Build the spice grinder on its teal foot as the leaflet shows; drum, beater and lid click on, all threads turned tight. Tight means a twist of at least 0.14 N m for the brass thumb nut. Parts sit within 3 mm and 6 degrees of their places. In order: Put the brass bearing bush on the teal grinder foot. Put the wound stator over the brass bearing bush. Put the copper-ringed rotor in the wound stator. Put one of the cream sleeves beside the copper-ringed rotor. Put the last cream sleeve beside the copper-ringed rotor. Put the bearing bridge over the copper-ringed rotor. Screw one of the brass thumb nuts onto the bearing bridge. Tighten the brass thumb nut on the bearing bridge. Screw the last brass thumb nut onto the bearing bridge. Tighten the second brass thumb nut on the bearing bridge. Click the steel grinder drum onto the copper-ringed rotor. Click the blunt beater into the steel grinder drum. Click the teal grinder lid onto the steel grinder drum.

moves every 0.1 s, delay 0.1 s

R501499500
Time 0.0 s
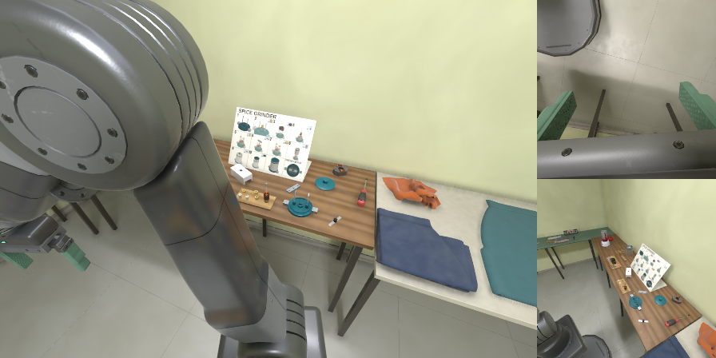C539 R394606310500600500400500503110e477511289

B503502497
B512507488
B525514477
B537520466
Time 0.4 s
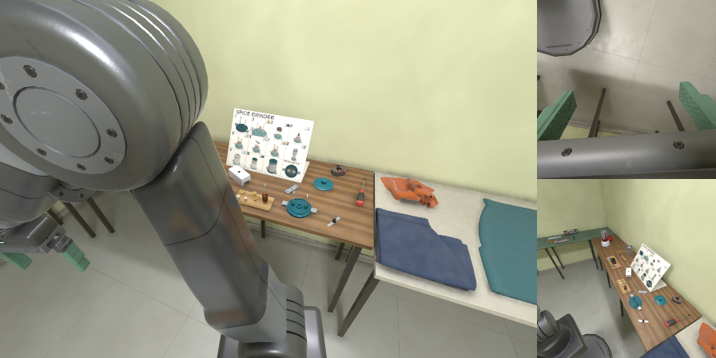C539 R394606310500600501400500503110e477511288

R500501504 B545525458
B550527452
B553528450
B552528451
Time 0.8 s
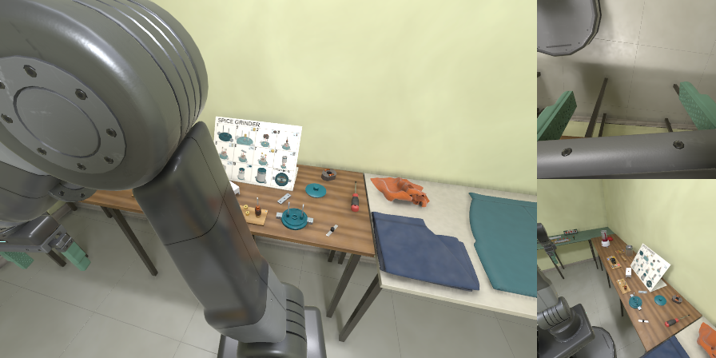C539 R394606310500600500400500503110e478511286

B548526455
B541522461
B532517470
B520511481
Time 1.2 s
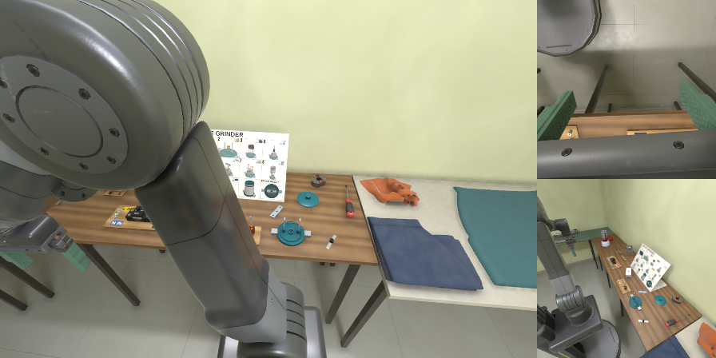C539 R394606309500600500400500503110e478511286

B508505492
hold
hold
hold
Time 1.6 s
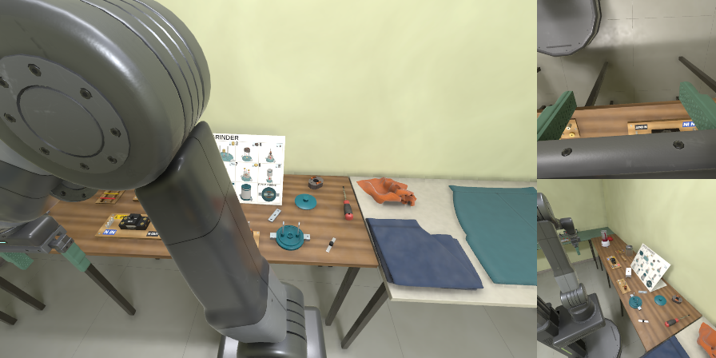C539 R394606310500600500400500503110e477511289

hold
hold
hold
hold
R510501505
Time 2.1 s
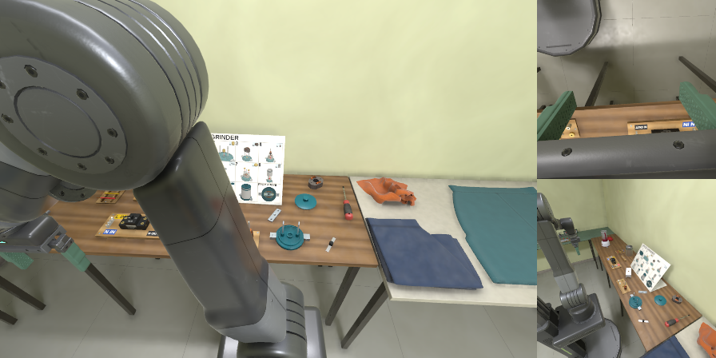C539 R394606310500600500400500503110e477511289

R520503511
R532506517
R541507522
R546508524
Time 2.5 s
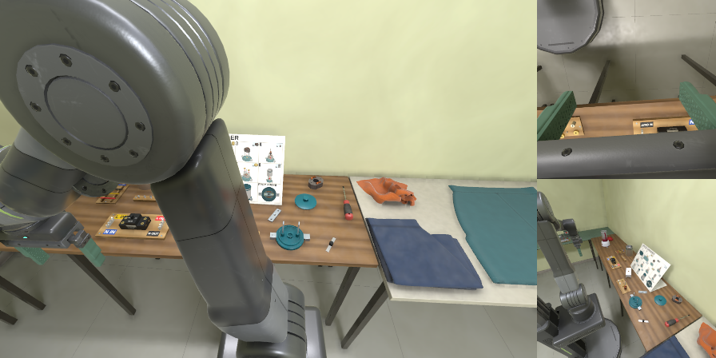C539 R402608314500600500400500503110e482510289

R547509525
R547509525
R547508525
R547508526
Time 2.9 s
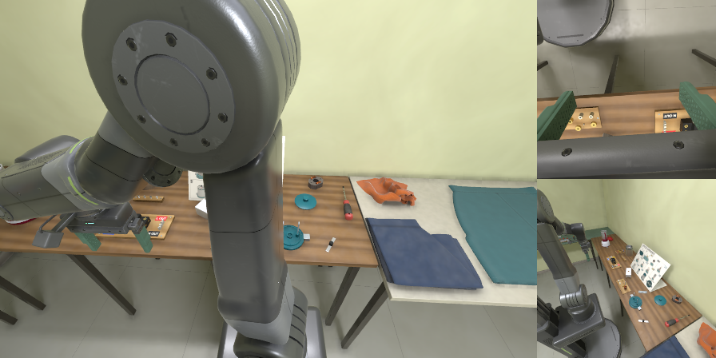C539 R421612325500600500400500503110e494508289

R548509526
R548509526
R547509525
R546509525
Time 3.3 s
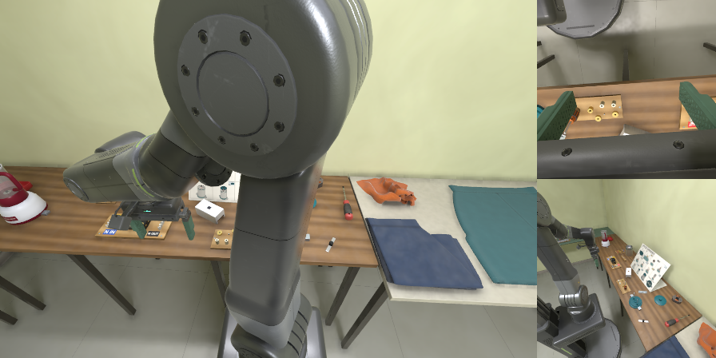C539 R442616336500600500400500503110e503508287

R547509526
R547509526
R547508526
R547508526
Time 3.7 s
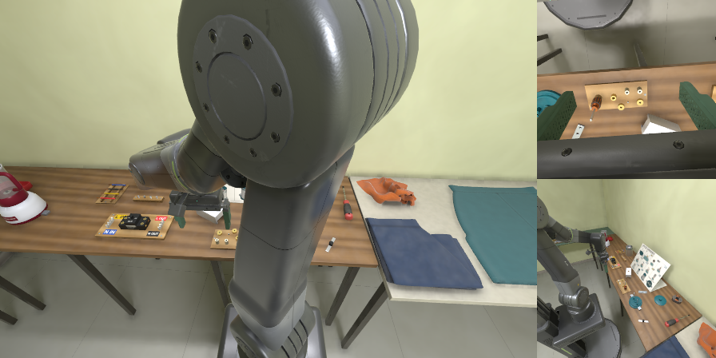C539 R462620347499600499400499503110e505508285

R547509527
R547509526
R545509525
R538507522
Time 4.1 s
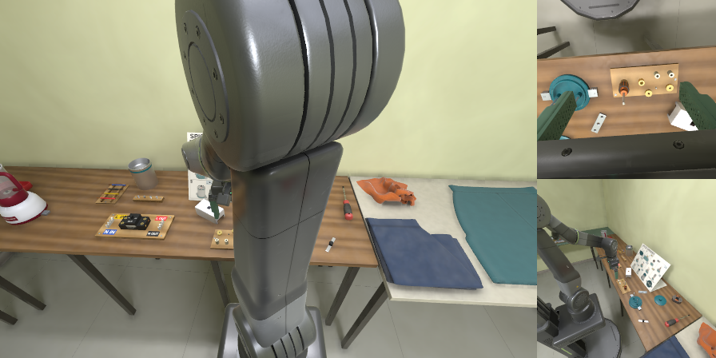C539 R482624358499600500400499503110e503508288

R531506518
R523504513
R516503509
R508501505
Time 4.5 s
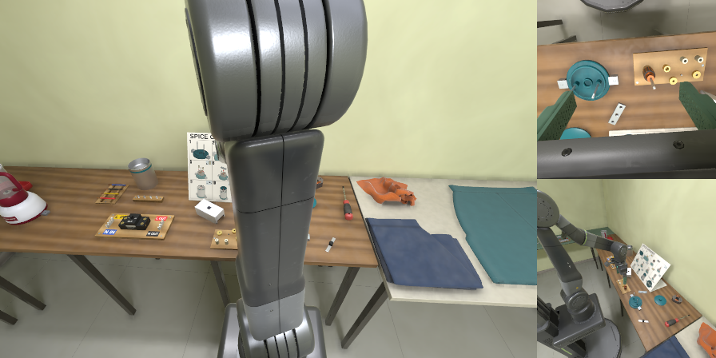C539 R496626365500600500400500503110e501508295

hold
hold
hold
R494506502500494500500
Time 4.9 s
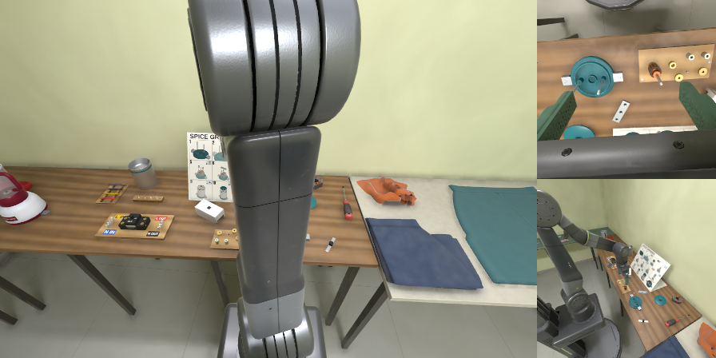C539 R498627367500600500400500503110e501508296

R486513505500487500500
R478522509500478500500
R472528512500472500500
R468532514500468501500
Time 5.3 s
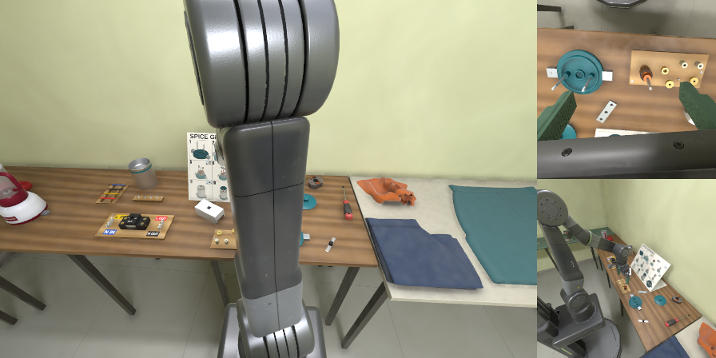C539 R492632369500600500401500484110e498509303

R466534514500466501460
R466534514500466500460
R469534513501468500460
R479537508501479501500
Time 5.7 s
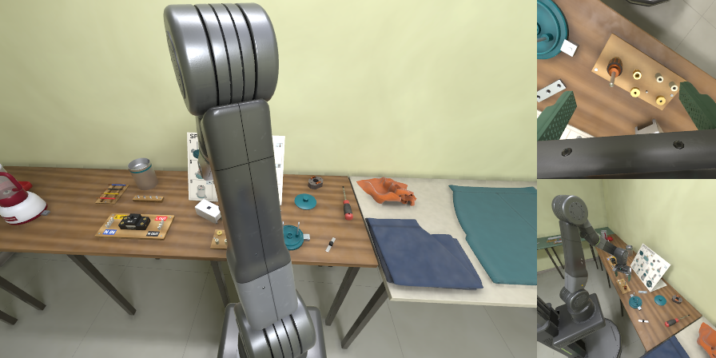C539 R478647375501600499421500438110e487515320

R491539504500490501460
R498537501500497501460
R500533500501499501461
R501524499501500500500
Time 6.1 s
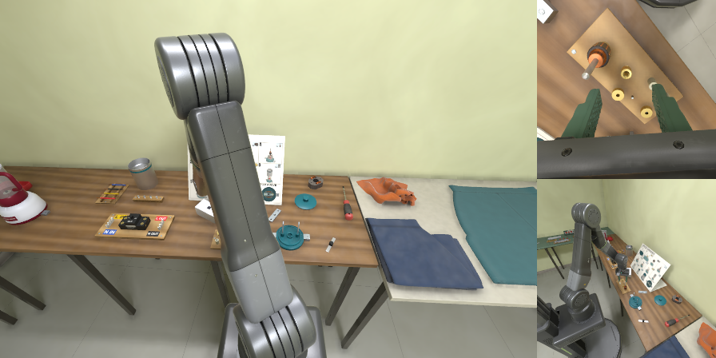C539 R472664377500600499436499423043e477523335

R501515499
R501507499
R501502499
hold
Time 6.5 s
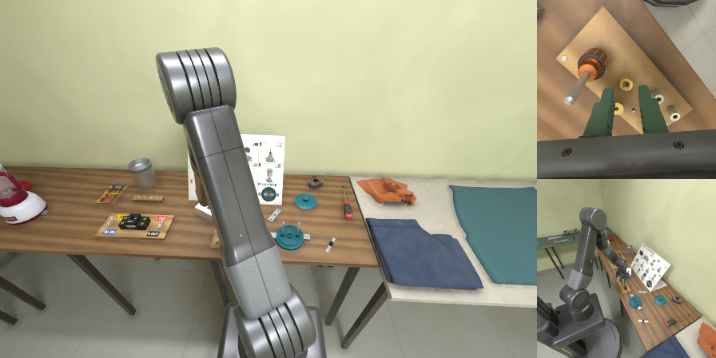C539 R472672377500600500436500423025e473528341

hold
hold
hold
R501499498
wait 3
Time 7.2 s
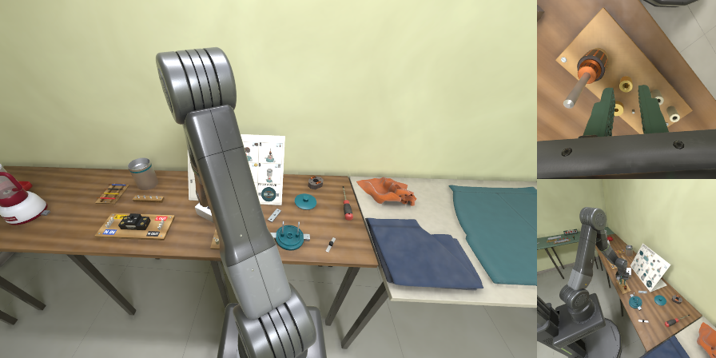C539 R472672377500600500436500423025e473528341

R500507500
R500515500
R500516500
R501512499
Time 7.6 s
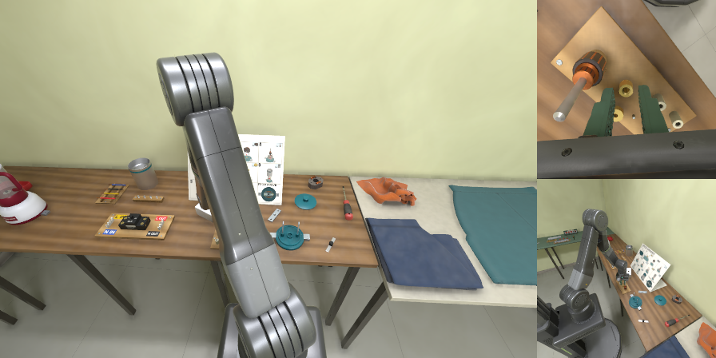C539 R472676377500600500436500423025e472530344

R501506499
hold
hold
R501500499500500500484
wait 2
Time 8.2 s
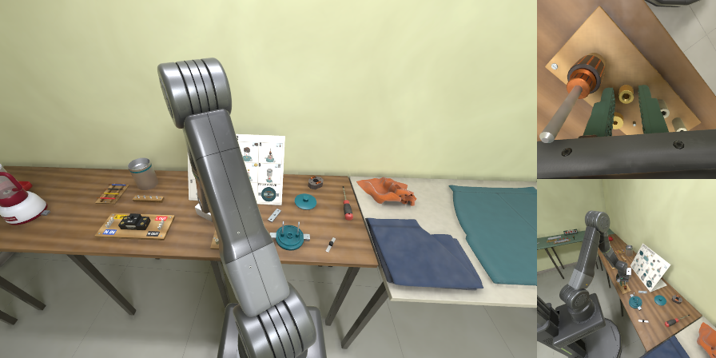C539 R472678377500600500436500423025e471532347

hold
hold
hold
R500496499
R500490499
